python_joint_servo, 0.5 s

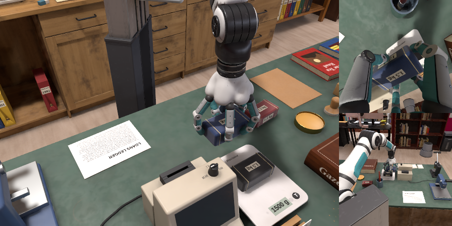R joints 63 57 68 3 51 -18, 385 -613 164, 7 -5 -100, 69 -72 8, 62, tips 0 -36 146, 60 -20 147, 22 34 146, -22 34 146, -60 -20 146. Torso joints 787. Camera 374 -1124 629, -19 73 -65, 97 24 -1
arm.servo_j([1.097, 0.995, 1.180, 0.047, 0.891, -0.319])
arm.gripper.move(0.062)
arm.move_thumb(0.000, -0.036, 0.146)
arm.move_index(0.060, -0.020, 0.147)
arm.move_middle(0.022, 0.034, 0.146)
arm.move_ring(-0.022, 0.034, 0.146)
arm.move_little(-0.060, -0.020, 0.146)
torso.move(0.787)

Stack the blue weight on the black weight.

arm.servo_j([1.016, 1.248, 0.788, 0.025, 1.017, -0.246])
arm.gripper.move(0.047)
arm.move_thumb(0.000, -0.012, 0.135)
arm.move_index(0.022, -0.007, 0.138)
arm.move_middle(0.016, 0.004, 0.134)
arm.move_ring(-0.016, 0.003, 0.134)
arm.move_little(-0.021, -0.008, 0.137)
